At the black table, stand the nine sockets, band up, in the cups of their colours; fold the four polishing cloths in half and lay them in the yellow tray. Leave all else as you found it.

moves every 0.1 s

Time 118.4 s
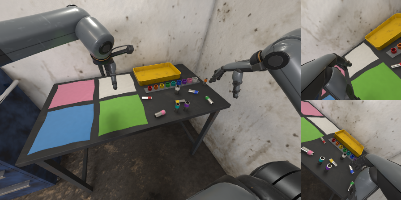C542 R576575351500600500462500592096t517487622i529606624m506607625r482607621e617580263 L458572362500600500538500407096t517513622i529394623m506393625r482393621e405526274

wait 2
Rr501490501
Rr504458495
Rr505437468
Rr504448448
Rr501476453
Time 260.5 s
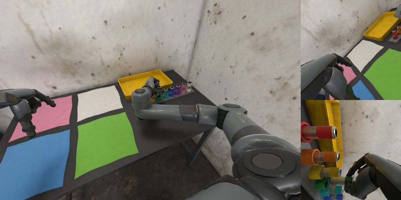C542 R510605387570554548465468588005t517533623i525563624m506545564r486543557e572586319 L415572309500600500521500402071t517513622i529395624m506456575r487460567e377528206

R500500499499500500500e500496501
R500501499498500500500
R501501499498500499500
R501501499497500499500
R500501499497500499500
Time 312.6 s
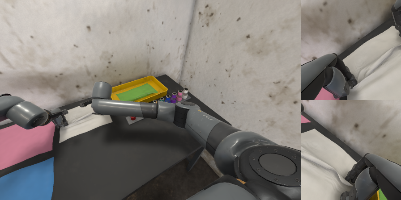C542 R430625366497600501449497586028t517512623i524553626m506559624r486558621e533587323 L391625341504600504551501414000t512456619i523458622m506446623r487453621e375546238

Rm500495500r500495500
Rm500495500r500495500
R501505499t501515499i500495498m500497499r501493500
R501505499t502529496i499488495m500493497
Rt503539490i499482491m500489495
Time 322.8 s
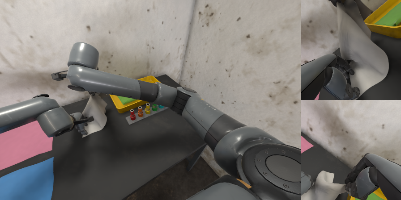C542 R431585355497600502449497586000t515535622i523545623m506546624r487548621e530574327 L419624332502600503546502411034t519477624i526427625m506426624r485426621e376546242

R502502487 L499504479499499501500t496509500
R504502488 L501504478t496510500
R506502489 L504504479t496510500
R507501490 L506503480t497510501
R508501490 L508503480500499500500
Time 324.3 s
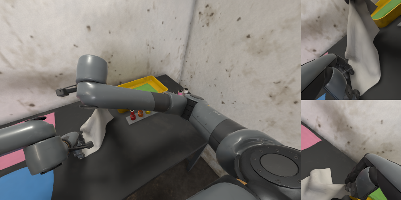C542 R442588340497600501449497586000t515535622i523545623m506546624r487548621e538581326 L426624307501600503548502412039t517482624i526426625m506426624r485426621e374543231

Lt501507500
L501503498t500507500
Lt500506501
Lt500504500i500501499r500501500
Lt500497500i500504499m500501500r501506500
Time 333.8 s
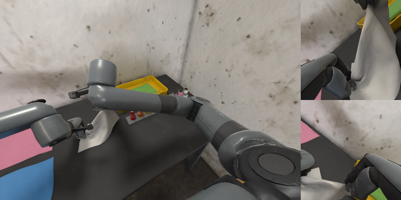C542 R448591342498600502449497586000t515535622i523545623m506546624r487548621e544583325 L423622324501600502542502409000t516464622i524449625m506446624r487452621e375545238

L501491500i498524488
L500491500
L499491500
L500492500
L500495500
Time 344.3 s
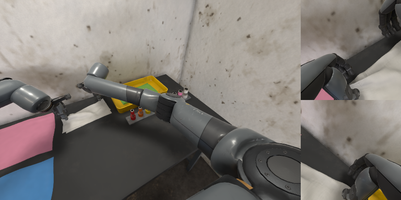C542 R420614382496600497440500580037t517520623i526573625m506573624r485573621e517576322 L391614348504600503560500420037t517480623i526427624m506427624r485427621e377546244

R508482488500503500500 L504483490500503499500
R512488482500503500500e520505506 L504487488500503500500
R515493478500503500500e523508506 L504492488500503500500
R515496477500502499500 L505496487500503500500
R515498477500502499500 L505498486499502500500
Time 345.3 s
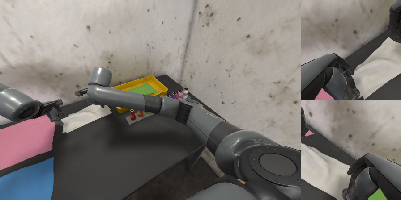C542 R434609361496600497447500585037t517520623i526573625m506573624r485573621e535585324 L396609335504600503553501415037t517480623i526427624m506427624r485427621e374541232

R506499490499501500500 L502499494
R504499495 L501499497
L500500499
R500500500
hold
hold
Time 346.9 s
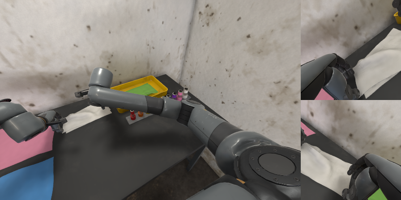C542 R435608359496600497448501585037t517520623i526573625m506573624r485573621e537586323 L390621336492598518551519416037t517480623i526427624m506427624r485427621e373544230

L498505500
hold
hold
L500499500
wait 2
L499500501499500499500
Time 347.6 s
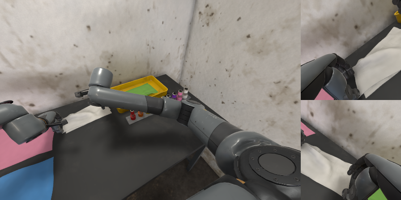C542 R435608359496600497448501585037t517520623i526573625m506573624r485573621e537586324 L389622336491598518551520416037t517480623i526427624m506427624r485427621e373545230

L498502503496499498500
L499503504495499498500
L500502503
L500501501
L500501500i500499500r500501500
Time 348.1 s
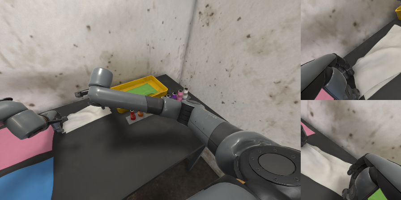C542 R435608359496600497448501585037t517520623i526573625m506573624r485573621e537586323 L389623337493599513552515416037t517480623i526427624m506427624r485427621e374545232

Lt500495500i500502500m500501500r500504500
L500502500t500491500i500504500m500502500
L500502499t500491499r500503500
L501502497i500503500m500503500r500503500
L502502496t500507500i500497500m500499500r500496500
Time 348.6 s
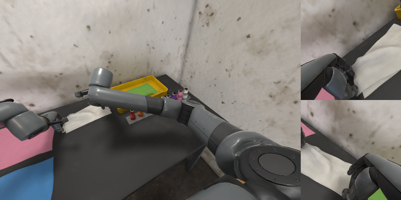C542 R435608359496600497448501585037t517520623i526573625m506573624r485573621e537586324 L389624336493599513552515416024t517471622i526431624m506429624r486432621e373546232

L504501494t500509501
L505501493t499511501
L505502492t499509501
L505503491t499509501
L506503491t499509502
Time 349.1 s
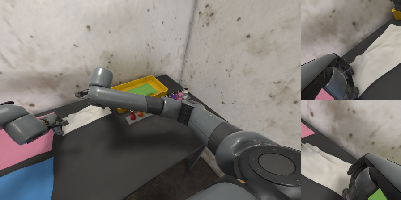C542 R435608359496600497448501585037t517520623i526573625m506573624r485573621e537586324 L391624333493599514552515416032t517476622i526427624m506427624r485427621e373545230

L506503491t499510502
L505504491t499510502
L505504491t499511501
L505504492t499512501
L504504493t499513501
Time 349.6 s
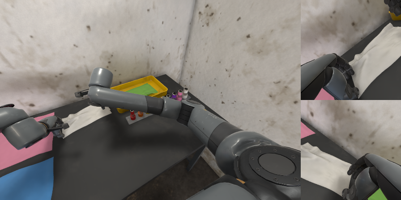C542 R435608359496600497448501585037t517520623i526573625m506573624r485573621e537586324 L393623329493599514552515416033t517477623i526427624m506427624r485427621e373544228

L503504495
L502504496t499513501
hold
hold
Lt499513501
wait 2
R498501503501499500500t500496500i500504500m500504500r500504500 L501500499499500499500t500518500i500496500m500496500r500496500
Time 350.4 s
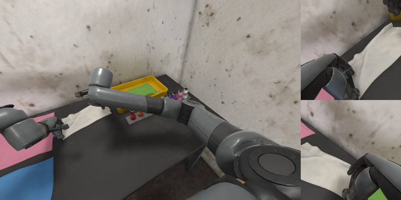C542 R435608359496600497448500585037t517520623i526573625m506573624r485573621e537586324 L393623329493599514552515416035t517479624i526427624m506427624r485427621e373544227

R495502507501498499500 L500495500498499498500
R492502511501497499500 L499489503498498498500t500515499
R491503514501497499500 L498484506497498497500t499500500
R489504516500496500500 L496485511496498497500t500490500
R488505519500496500500 L494488516496498497500t500488500
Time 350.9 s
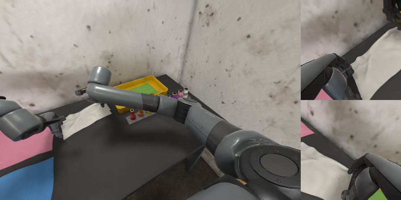C542 R431610365497600498443500582044t517516623i526577625m506577624r485577621e532583324 L393618331497600508555508417053t516493624i526423624m506423624r485423621e373543228

R488506520500496499500 L491493520496498497500
R487506519500497499500 L490498522497498497500t500496500
R488505519500497500500e485489500 L489499523497498498500
R488506518500497500500e485489499 L490499523497498498500
R490510516501497500500e485492498 L491504521497498498500
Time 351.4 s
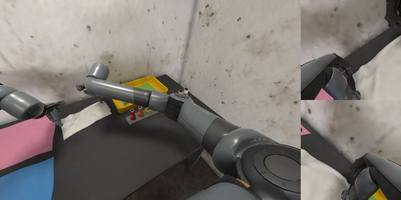C542 R425613376499600497438502578044t517516623i526577625m506577624r485577621e524578324 L388616342502600501559500419044t517484624i526423624m506423624r485423621e375545238

R491515513 L492509518498499498500
R495518508500499500500 L495513511499499499500
R498518503 L498515505
R500514500 L500512501
R501511500 L501509500
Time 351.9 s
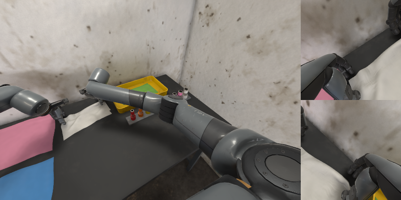C542 R422622379500600497436502577044t517516623i526577625m506577624r485577621e519579322 L386623347504600499560497420044t517484624i526423624m506423624r485423621e377549244

R500506500 L500505499
hold
hold
L500499500
hold
hold
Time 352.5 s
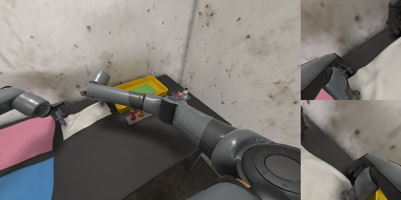C542 R422623379500600498436502577044t517516623i526577625m506577624r485577621e519579322 L386624347504600499560497420044t517484624i526423624m506423624r485423621e377549244

R501501499 L500500500
R502503498 L500501500
R502504497 L500502500
R501503498 L501503500
R501503500 L501503500
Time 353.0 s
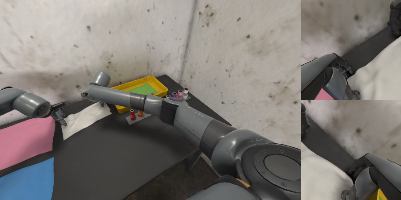C542 R422624378500600498436502577044t517516623i526577625m506577624r485577621e520580321 L386625347504600499560497420044t517484624i526423624m506423624r485423621e377550245

R501503500
R500503500 L500503500
R500504500
R500504500 Lt501499500m500499501
hold
R500504500
Rm500500501
hold
Rt500501501
hold
R500504500500500500500t500505500i500495500m500495500r500495500 L500503500500500500500t500495500i500504501m500504501r500505500
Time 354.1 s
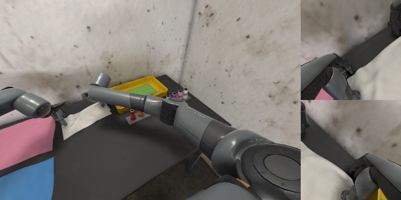C542 R422625379499600498436501577044t517516624i526577625m506577624r485577621e520581322 L386625348504600500560498420044t517484624i526423624m506423624r485423621e377550245

R501504500502500501500t500506500m500495500 L500503499501500501500i500504500m500505500
Ri500495500m500495500r500495500 Lt500495500i500505500m500505500r500505500
R501504501501500501500i500495500m500495500r500495500 Lt500495500i499506500m500506500r500505500
Rt500506500i500495500m500495500r500495500 L499504501500500500500t500495500m500505500r500505500
Rt500501500i500495500m500495500r500495500 Li500505500m500505500r500505500
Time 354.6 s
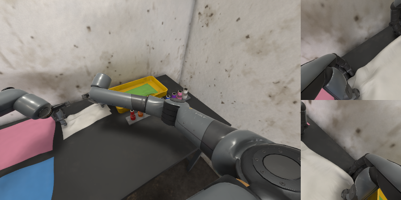C542 R422625379498600500436498577034t517518624i526569625m506569625r485569621e521582322 L386625348503600501560499420033t517480624i526430625m506430625r485431621e376550245

Ri500495500m500495500r500495500 Lt500494500i499506500m500506500r500506500
R499504502t500501499i500495500m500495500r500495500 L499504501t500499500i499506500m500505500r500506500
Ri500495500m500495500r500495500 Li499506500m500506500r500506500
Ri500495500m500495500r500495500 L499503501i499506500m500506500r501506500
Ri500495500m500495500r500495500 Li499506500m500506500r501506500
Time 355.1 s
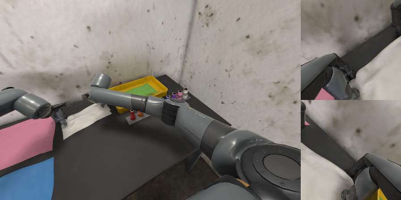C542 R422625379498600500436499577029t517517624i525562625m506562625r486563621e521582322 L386624348503600501560499420025t516479624i525438625m506438625r486438621e377550245

Ri499495500m500495500r500495500 Li499506500m500506500r501506500
Ri499495500m500495500r500495500 Li499507500m500506500r501506500
Ri499494500m500495500r500495500 Li499507499m500506499r501506500
Ri499494500m500495500r500495500 Li499507499m500506499r501506500
R500504501i499494500m500495500r500494500 L499504500i499506499m500506500r501506499
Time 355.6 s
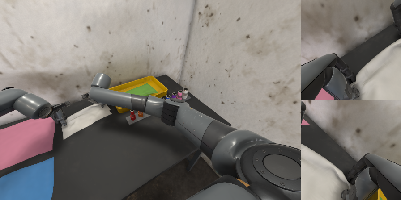C542 R422625379498600500436498577021t517517623i524554625m506554625r487554621e521582322 L386624348503600501560499420015t516479624i524448625m506448624r487449622e377550245

Ri499494499m500494500r500494500
Rm500494499r500495500 L499503500t501487498i500504498m500501499
Rt501518498i499492497m500496498 Lt502473494i499511496m500504497
Rt502531493i499486494m500494496 Lt504462487i499516492m500507495
Rt504541486i498481490m500491494 Lt505465486i499517492m500508496
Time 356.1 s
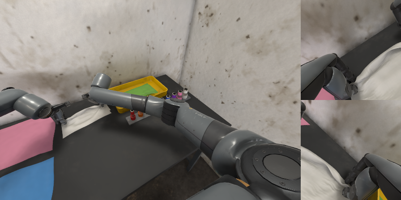C542 R422625379498600500436498577005t518526623i523546623m506549624r487548621e521582322 L386625348503600501560499420001t516470623i523453624m506452623r487453621e377550245

Rt503535487m500489495 L499503501t505466485i499518490m500509495
Lt505465485m500509496
Rt503531487 Lt505464485m500510496
Rt503532487
Li498519490m500510495
hold
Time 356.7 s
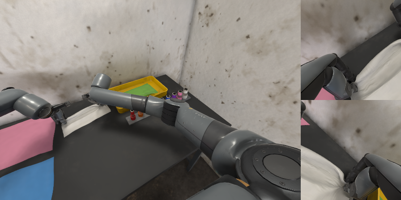C542 R422625379498600501436498577000t518532623i523547624m506547624r487548621e521582322 L386625348503600501560499420000t516469623i524453624m506453624r487453621e377550245

hold
R500502501 L499502501t505464484
R500501501m500490494 L499501501
R500500501t503531486 L499500501
R500499500 L499499500
R500497500 L499497500
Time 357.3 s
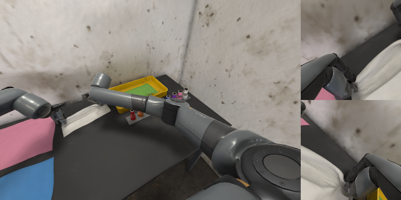C542 R423625378498600500436498577000t518533623i523547624m506547624r487548621e522582322 L386624347503600501560499420000t516469623i524452624m506453624r487453621e377549244

R500494500 L500494500
R500492500 L500492500
R500491500i498481490 L500491500
R500491500 L500491500
R500491500 L500492500
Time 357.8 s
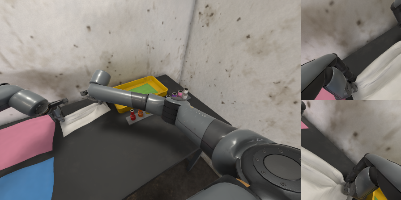C542 R422620379498600501436498577000t518533623i523547624m506547624r487548621e522580322 L386620347503600501560499420000t516468623i524452624m506453624r487453621e377548243

R500493500 L500493500
R500495500t503531486 L500495500
R500497500 L500497500
R500498500 L500498500
hold
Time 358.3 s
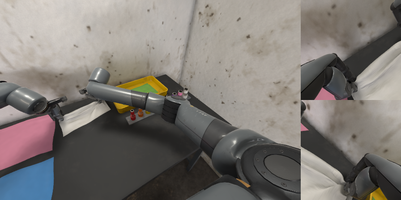C542 R422618379498600500436498577000t518533623i523547624m506547624r487548621e522579322 L386618347502600501560499420000t516468623i524452624m506453624r487453621e377547243

hold
hold
R501495500 L500496500
R501490499500501501500 L500490500501500500500
R501484499 L500484500501501501500
R501480499501501501500 L500481500501501501500
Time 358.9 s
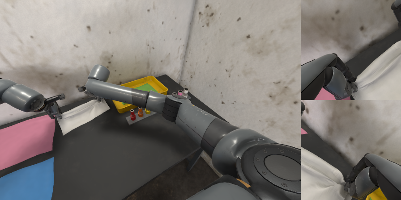C542 R423614378497600501437497578000t518533623i523547624m506547624r487548621e523579323 L386613347502600502559500420000t516468623i524452624m506453624r487453621e376546242

R500476499501501501500 L500477501502501501500
R500473498501501501500 L500474501
R501472498501501501500 L499472501502500501500
R501472499501501502500 L500472501
R501472499501502502500 L500472501502501501500
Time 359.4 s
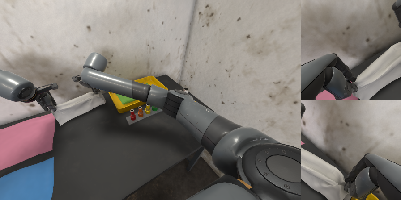C542 R423601378494600503439494579000t518533623i523547624m506547624r487548621e523575325 L385600348500600505559504419000t516468623i524452624m506453624r487453621e376541240

R501473498 L499474501502501501500
R501473498500501501500 L499473501502501500500
R501472499501501502500e501487505 L499472501502501500500
R501472499501502502500 L499473501502500501500
R502472499 L500473501502500501500
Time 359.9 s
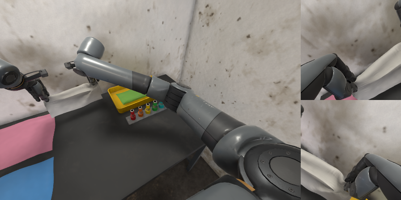C542 R423584377491600505442491581000t518533623i523547624m506547624r487548621e524569327 L385584349499600509558508419000t516468623i524452624m506453624r487453621e376537238

R501475498500501501500 L500475501502501501500
R501479499501501501500 L499479500
R500484499 L499484500501500500500
R500488499 L500488501
R500493500500500501500 L500493501
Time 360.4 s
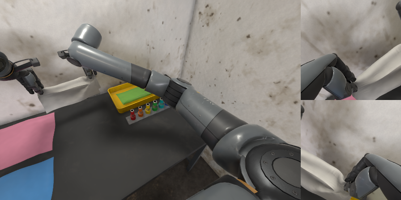C542 R424575377490599505443490581000t518533623i523547624m506547624r487548621e523564327 L384576349499599511557510419000t516468623i524452624m506453624r487453621e376534237

hold
hold
hold
hold
hold
